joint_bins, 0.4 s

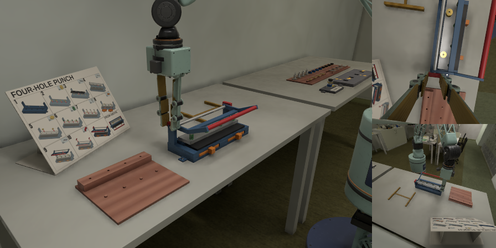R joints 44 39 96 0 45 136, 606 -566 120, 0 0 -100, 1 100 0, 38. Torso joints 37. Base. Camera 1211 103 486, -66 -65 -39, -70 71 0

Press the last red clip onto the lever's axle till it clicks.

128 127 129 127 127 129 70 128 128 128 128
